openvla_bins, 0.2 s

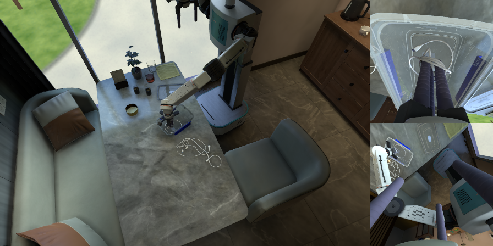R 0 -622 1343, 5 54 84, -51 -71 49, 116. L -108 15 1681, 4 54 84, -84 -43 32, 12. Camera 2218, -5 -54 -84

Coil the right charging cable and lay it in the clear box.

128 128 128 128 128 128 255 130 130 137 131 166 184 19
